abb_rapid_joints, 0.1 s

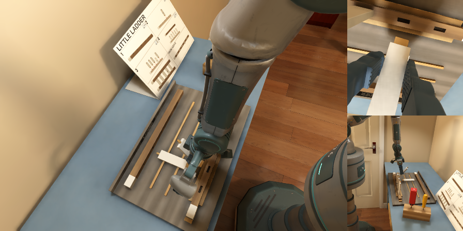R joints -27 52 122 8 -8 7, 468 214 130, 23 9 -97, -21 98 4, 33. Torso joints 415. Base. Camera 301 381 800, 41 -32 -85, -75 -66 -11
MoveAbsJ [-26.6,52.0,121.9,8.0,-8.4,6.6], vmax, fine, tool0;
g_MoveTo 33.5;
Set_torso [415.4];
Set_base [0.0,0.0,0.0];

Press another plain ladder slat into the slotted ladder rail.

MoveAbsJ [-28.7,52.8,128.9,11.0,-24.8,6.1], vmax, fine, tool0;
g_MoveTo 19.6;
